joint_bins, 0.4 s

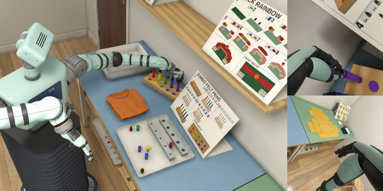R joints 138 71 -104 115 -110 81 -131, 478 -144 1187, 0 0 -100, 100 0 0, 81, tips 13 -10 103, 18 89 104, 3 90 105. L joints 5 69 17 69 59 -69 51, 404 758 909, 2 14 -99, -62 -77 -12, 6, tips 11 -31 106, 18 -51 106, 3 -49 105. Torso joints 246. Base. Camera 1005 -553 2064, -41 62 -67, 81 58 5

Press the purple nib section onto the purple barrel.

128 128 128 128 128 128 128 255 128 128 128 128 128 128 128 128 128 129 126 127 126 126 131 127 27 126 139 130 128 122 129 127 124 129 128 128 128 128
